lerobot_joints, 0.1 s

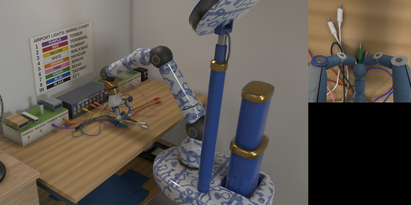R joints 1 31 3 92 -5 75 -58, 478 -4 33, -31 -7 -95, 42 88 -20, 20, tips 0 -17 133, 16 9 132, 16 -9 98. Torso joints 393. Base. Camera -513 1217 960, 49 -74 -46, -82 -57 4
{"j1.pos": 0.9, "j2.pos": 31.5, "j3.pos": 3.3, "j4.pos": 92.3, "j5.pos": -5.2, "j6.pos": 74.6, "j7.pos": -58.4, "grip.pos": 14, "thumb_x.pos": 0.0, "thumb_y.pos": -17.4, "thumb_z.pos": 132.7, "index_x.pos": 15.5, "index_y.pos": 9.2, "index_z.pos": 132.2, "middle_x.pos": 16.1, "middle_y.pos": -9.2, "middle_z.pos": 97.7, "t1.pos": 392.7, "forward.pos": 0.0, "left.pos": 0.0, "turn_left.pos": 0.0}

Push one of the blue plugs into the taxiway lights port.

{"j1.pos": 1.0, "j2.pos": 31.1, "j3.pos": 3.2, "j4.pos": 93.3, "j5.pos": -5.2, "j6.pos": 74.0, "j7.pos": -58.3, "grip.pos": 15, "thumb_x.pos": 0.0, "thumb_y.pos": -17.1, "thumb_z.pos": 132.7, "index_x.pos": 15.8, "index_y.pos": 9.6, "index_z.pos": 132.3, "middle_x.pos": 17.6, "middle_y.pos": -9.8, "middle_z.pos": 94.9, "t1.pos": 392.7, "forward.pos": 0.1, "left.pos": 0.0, "turn_left.pos": 0.0}
